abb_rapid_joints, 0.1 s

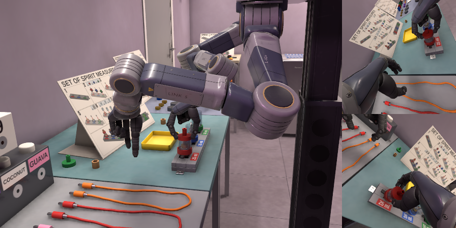R joints -31 65 -87 84 30 -105 110, 299 196 99, 1 -1 -100, 100 0 1, 37, tips 15 21 124, 24 71 125, 6 73 125, -11 43 56, -22 42 51. L joints 91 58 -74 89 91 -89 -66, 393 392 133, 0 1 -100, -50 87 0, 46, tips 15 -16 124, 24 -77 125, 6 -77 125, -10 -40 66, -22 -39 60. Torso joints 657. Base. Camera 98 1115 447, 24 -93 -28, -97 -24 -4
T_ROB_R: MoveAbsJ [-31.3,64.9,-87.3,83.7,29.8,-104.6,109.9], vmax, fine, tool0;
T_ROB_R: g_MoveTo 36.7;
T_ROB_R: Set_thumb [15.1,20.5,124.4];
T_ROB_R: Set_index [23.9,71.3,125.0];
T_ROB_R: Set_middle [6.4,73.1,125.2];
T_ROB_R: Set_ring [-10.6,42.6,55.8];
T_ROB_R: Set_little [-22.1,41.6,51.1];
T_ROB_L: MoveAbsJ [90.6,58.0,-74.2,89.2,90.9,-88.6,-66.5], vmax, fine, tool0;
T_ROB_L: g_MoveTo 46.0;
T_ROB_L: Set_thumb [14.6,-16.1,124.3];
T_ROB_L: Set_index [23.7,-77.4,125.2];
T_ROB_L: Set_middle [6.1,-76.9,124.8];
T_ROB_L: Set_ring [-10.0,-40.0,66.1];
T_ROB_L: Set_little [-21.6,-38.7,59.7];
Set_torso [657.2];
Set_base [0.0,0.0,0.0];

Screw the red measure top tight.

T_ROB_R: MoveAbsJ [-31.0,64.9,-87.4,83.9,29.8,-104.4,109.5], vmax, fine, tool0;
T_ROB_R: g_MoveTo 40.4;
T_ROB_R: Set_thumb [15.1,17.5,124.4];
T_ROB_R: Set_index [23.9,74.3,125.0];
T_ROB_R: Set_middle [6.4,76.1,125.2];
T_ROB_R: Set_ring [-10.8,42.8,55.4];
T_ROB_R: Set_little [-21.5,41.0,51.8];
T_ROB_L: Set_thumb [14.7,-16.2,124.3];
T_ROB_L: Set_index [23.7,-77.5,125.2];
T_ROB_L: Set_ring [-10.1,-40.1,65.4];
T_ROB_L: Set_little [-21.3,-38.7,59.8];
Set_base [-0.2,0.0,0.0];
